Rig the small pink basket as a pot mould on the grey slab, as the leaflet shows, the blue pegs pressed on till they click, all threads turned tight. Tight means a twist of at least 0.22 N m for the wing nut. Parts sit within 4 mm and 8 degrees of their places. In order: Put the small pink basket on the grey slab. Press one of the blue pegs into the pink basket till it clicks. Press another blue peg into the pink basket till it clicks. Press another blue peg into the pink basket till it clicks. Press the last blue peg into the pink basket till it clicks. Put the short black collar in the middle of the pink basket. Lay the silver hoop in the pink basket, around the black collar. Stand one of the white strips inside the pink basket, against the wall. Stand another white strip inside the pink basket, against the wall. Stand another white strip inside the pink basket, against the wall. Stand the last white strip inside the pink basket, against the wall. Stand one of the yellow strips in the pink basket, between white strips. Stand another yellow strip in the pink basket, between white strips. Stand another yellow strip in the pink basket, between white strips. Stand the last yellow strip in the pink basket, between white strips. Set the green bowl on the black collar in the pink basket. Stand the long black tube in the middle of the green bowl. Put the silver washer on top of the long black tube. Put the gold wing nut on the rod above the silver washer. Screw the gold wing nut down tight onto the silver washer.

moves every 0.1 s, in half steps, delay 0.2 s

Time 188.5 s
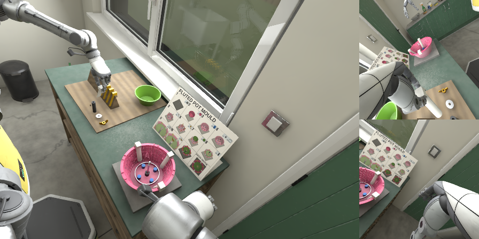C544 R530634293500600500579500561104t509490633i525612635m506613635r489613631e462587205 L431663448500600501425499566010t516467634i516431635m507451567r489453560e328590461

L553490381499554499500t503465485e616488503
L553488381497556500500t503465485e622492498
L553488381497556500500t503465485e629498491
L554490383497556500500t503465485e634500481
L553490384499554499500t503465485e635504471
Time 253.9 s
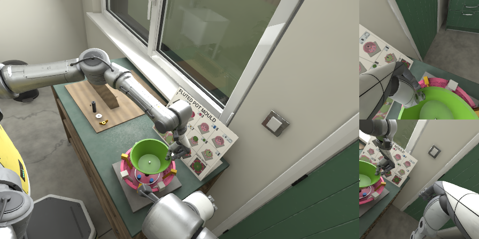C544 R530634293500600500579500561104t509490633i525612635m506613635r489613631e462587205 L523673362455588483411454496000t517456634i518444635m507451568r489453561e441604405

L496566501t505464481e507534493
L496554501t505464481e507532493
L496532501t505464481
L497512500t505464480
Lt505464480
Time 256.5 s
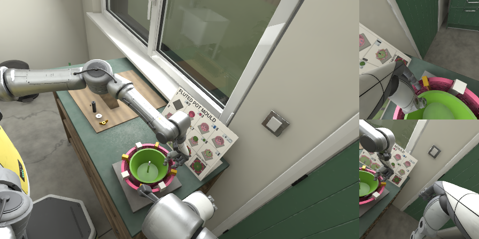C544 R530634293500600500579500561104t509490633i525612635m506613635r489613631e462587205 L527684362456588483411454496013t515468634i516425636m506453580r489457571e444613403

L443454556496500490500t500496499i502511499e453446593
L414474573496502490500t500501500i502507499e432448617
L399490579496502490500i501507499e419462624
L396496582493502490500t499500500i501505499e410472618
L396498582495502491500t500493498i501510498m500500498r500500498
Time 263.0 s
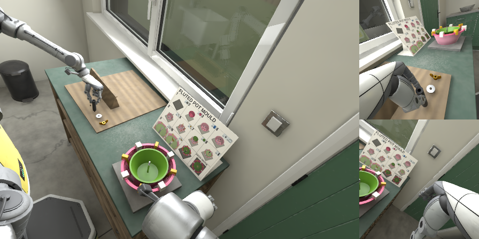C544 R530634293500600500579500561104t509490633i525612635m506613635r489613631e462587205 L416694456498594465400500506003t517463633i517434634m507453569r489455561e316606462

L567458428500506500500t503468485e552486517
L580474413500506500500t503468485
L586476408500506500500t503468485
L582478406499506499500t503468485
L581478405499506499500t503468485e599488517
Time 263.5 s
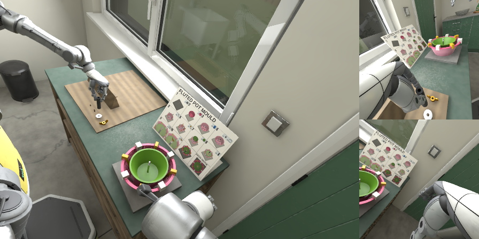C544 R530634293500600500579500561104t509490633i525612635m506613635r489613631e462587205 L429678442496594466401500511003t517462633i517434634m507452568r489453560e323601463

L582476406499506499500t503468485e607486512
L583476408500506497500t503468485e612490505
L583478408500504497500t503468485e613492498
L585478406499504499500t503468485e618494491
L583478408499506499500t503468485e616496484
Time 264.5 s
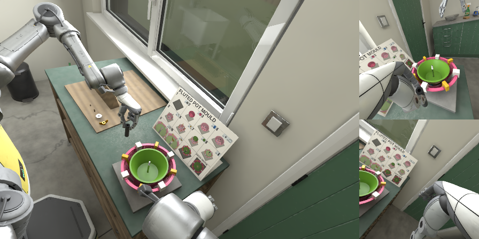C544 R530634293500600500579500561104t509490633i525612635m506613635r489613631e462587205 L476666391491594467403499523003t517462633i517434634m507452568r489453560e383595461

L582478412500506497500t503469486e598498438
L574480419500504497500t503469486e588502436
L557494438499504499500t503469486e568512450
L537510460t503469486e545514466
L516516485t503469486
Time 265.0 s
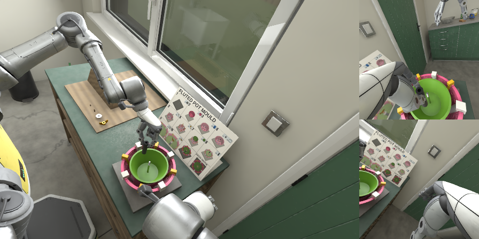C544 R530634293500600500579500561104t509490633i525612635m506613635r489613631e462587205 L498660367490594468404499528003t517462633i517434634m507452568r489453560e410593445

L503514497t503469486
L497508500t503469486
L497502500500500497500t503469486
Lt503469486
Lt503469486
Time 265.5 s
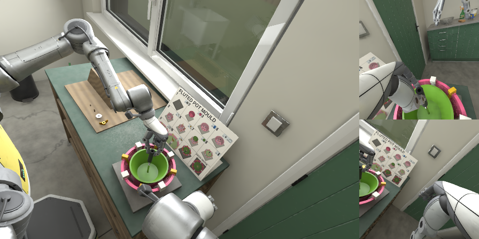C544 R530634293500600500579500561104t509490633i525612635m506613635r489613631e462587205 L504663361490594468404499529003t517462633i517434634m507452568r489453560e417596440

Lt503469486
Lt503469486
L496498501t503469486
L494498503t503469486
Lt503469486
Lt503469486
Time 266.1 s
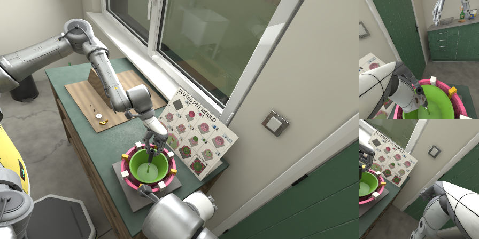C544 R530634293500600500579500561104t509490633i525612635m506613635r489613631e462587205 L504664362490594468404500529003t517462633i517434634m507452568r489453560e416596440

Lt503469486
Lt503469486
L497502500499500499500t503469486
L496506501497500497500t503469486
L494510503496500496500t503469486
L496510501t503469486
L497508500t503469486
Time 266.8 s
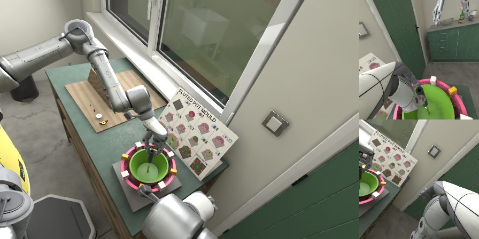C544 R530634293500600500579500561104t509490633i525612635m506613635r489613631e462587205 L503665362492594467404502529003t517462633i517434634m507452568r489453560e416597441

L497508500t502469486
L497510500t502469486
L496510501t502469486
L496508501t502469486
L496504498t502469486
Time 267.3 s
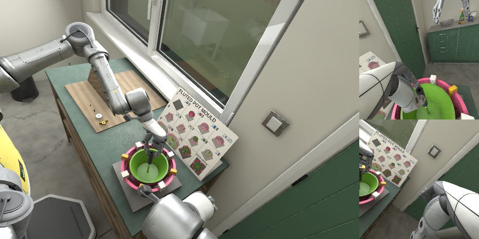C544 R530634293500600500579500561104t509490633i525612635m506613635r489613631e462587205 L503668362492594466404503529003t517462633i517434634m507452568r489453560e416600442

L496500498t502469486
Lt502469486
Lt502469486
L497500500t502469486
L497510500t502469486
L497526500t502469486
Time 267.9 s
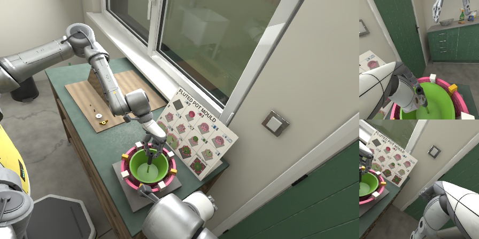C544 R530634293500600500579500561104t509490633i525612635m506613635r489613631e462587205 L503669362492594466404503529003t517462633i517434634m507452568r489453560e416601442

L497542500500500497500t502469486
L497556500t502469486
L496562501t502469486e511552503
L496562501t502469486e510550502
L497544500t502469486
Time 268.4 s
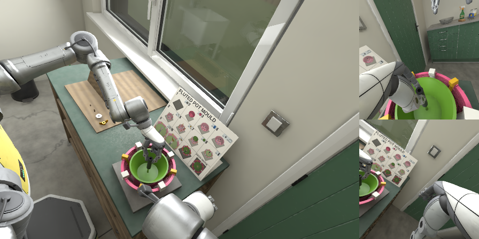C544 R530634293500600500579500561104t509490633i525612635m506613635r489613631e462587205 L503680362493594466404503529003t517462633i517434634m507452568r489453560e418609444

L497526500t502469486
L497510500t502469486
Lt502469486
Lt502469486
Lt502469486
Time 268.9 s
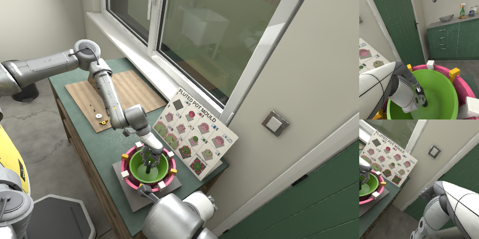C544 R530634293500600500579500561104t509490633i525612635m506613635r489613631e462587205 L503689362493594466404504529003t517462633i517434634m507452568r489453560e419618444

Lt502473489i505527488
Lt500488496i502512496
Lt500501500i500499500
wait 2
Lt500500499i500500499
Lt500502500i500499500
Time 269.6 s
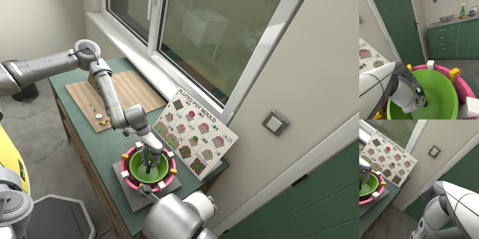C544 R530634293500600500579500561104t509490633i525612635m506613635r489613631e462587205 L503689362493594466404504529006t516464633i517432634m507452568r489453560e419618444

Lt500503500i500497500
L497496500
L497480500t500503500m500501502r500501502
L497458500t499504501i499498501m500501506r500502505
L497424500m500502508r500501506
L496396501503502500500t500503501i500498501m500502505r500501506e489406486
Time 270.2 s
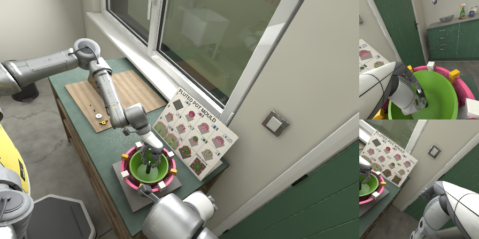C544 R530634293500600500579500561104t509490633i525612635m506613635r489613631e462587205 L503686362493594466404504529011t516468633i517429634m507452569r489454561e419616444

L480410516506508500500t500502500m500500506r500501505e478412494
L459446536509512497500m499499504r500502504e460440513
L440488559509512497500t500502500i500499500m499499504r500501503e445474535
L423520578509512497500e432498550
L417538587509514497500t500502500i500499500e425510554
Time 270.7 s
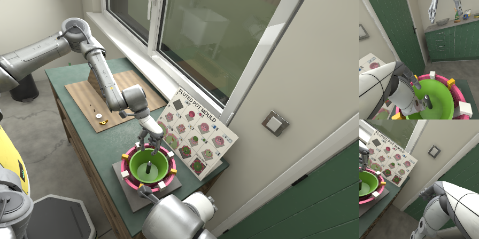C544 R530634292500600500579500561104t509490633i525612635m506613635r489613631e462587205 L498667367493595471406504535016t515472634i517426635m507454578r489457570e412597445

L414542587509514497500e424514550
L414542584510514499500t500502500i500499500e418510547
L414542584511514497500e415508541
L414544587509512497500i500498500e417512534
L414544587509512497500t500501500i499499500e411512531
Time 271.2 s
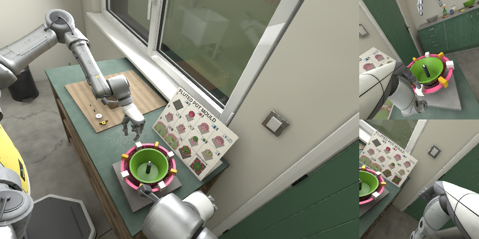C544 R530634293500600500579500561104t509490633i525612635m506613635r489613631e462587205 L476677391493598480411504546019t514475634i517425636m506453580r489456571e391599459

L414542587509514497500t500502500i499498500e412514526
L413542585509514497500t500501500e412516520
L414542584510512496500t500502500i500498500e415516515
L416544585510512496500t500501500i500499500
L416542585509514497500t500502500i500498500
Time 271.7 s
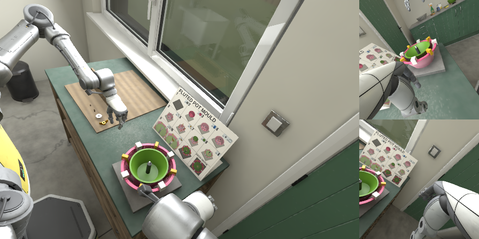C544 R530634293500600500579500561104t509490633i525612635m506613635r489613631e462587205 L453688415496599488417504556022t514476634i516422636m506453580r489456571e365602467

L416542582509514497500t500501500i500499500
L423538576507512496500t500502500i500498500
L433532566506510497500t500501500i500499500e444512496
L446526554506508497500t500501500
L458522543504506499500
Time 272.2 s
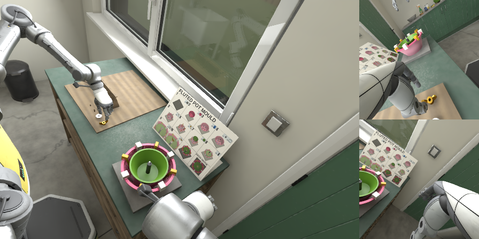C544 R530634293500600500579500561104t509490633i525612635m506613635r489613631e462587205 L432699436500600495424503565025t514478634i517420636m506453580r489456571e340608469

L469514529503504500500
L482508519503502500500
L490504510
hold
hold
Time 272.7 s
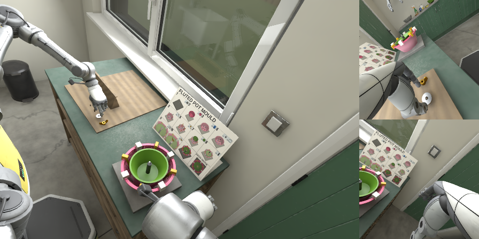C544 R530634293500600500579500561104t509490633i525612635m506613635r489613631e462587205 L424703445502600498427503569026t514479634i517420636m506453580r489456571e332609467

hold
hold
L499500499
L500500497
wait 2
L500512497
L500526497t500499500i500501500
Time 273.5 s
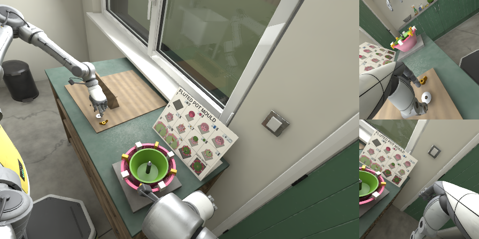C544 R530634293500600500579500561104t509490633i525612635m506613635r489613631e462587205 L424703446501600498427502569026t514479634i517420636m506453580r489456571e332610467

L499532499501502499500
L499532499
L499524499t500497500i500504499
L499514499t500493499i500508498m500500498r500500498
L497506500t500500501i499500500m500500501r500500501
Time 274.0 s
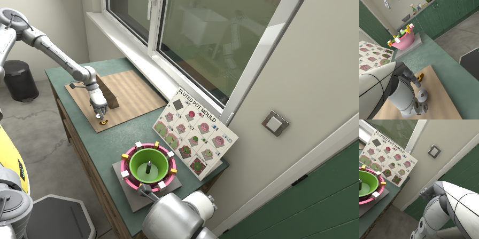C544 R530634293500600500579500561104t509490633i525612635m506613635r489613631e462587205 L424710445502600499428502569025t514478634i517420636m506453580r489456571e334613469

Lt500498501i499501501r500500501
Lt501496500i500502501r500500501
Lt501495500i500505500m500499500
Lt501494500i500506500
Li500505500
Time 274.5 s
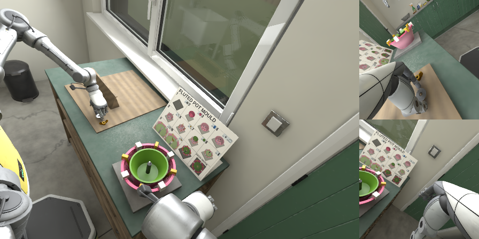C544 R530634293500600500579500561104t509490633i525612635m506613635r489613631e462587205 L424711445501600500428501569021t514476634i516424636m506454580r489457572e335613469

Lt501494500i500506500
Lt501493500i500506500
Lt501496499i500501499
Lt501492498i501506498r500500499
Lt501488497i501510497m500500497r500500497
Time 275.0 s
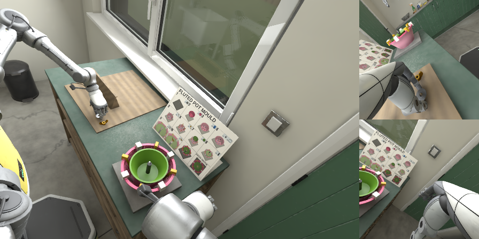C544 R530634293500600500579500561104t509490633i525612635m506613635r489613631e462587205 L424711445501600500428501569018t514475635i516430636m506453580r489456571e335613469

Lt502484497i502512497r500500497
Lt501485497m500500497r500500497
Lt501486497m500500497r500500497
Lt501486497i501511497m500500497r500500497
Lt501486497m500500497r500500497
